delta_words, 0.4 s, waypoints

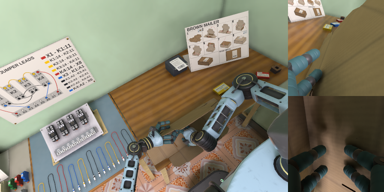R 66 861 370, -30 81 51, 41 59 -70, 26, tips 19 -22 131, 19 20 131, -19 20 131, -19 -22 131. L 2 784 372, 81 21 54, 58 -18 -80, 48, tips 19 32 131, 19 -32 131, -19 -31 131, -19 32 131. Base. Camera 888, -14 79 60, 98 18 0

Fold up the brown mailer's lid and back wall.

R right 1 down 7 away 1 tipaway 0 open 19t500500500i500519503m500519503r500500500 L left 29 up 16 away 47 tipnear 17 cw 3 tipright 10 open 1t500500500i500500501m500504499r500500501 B500500500
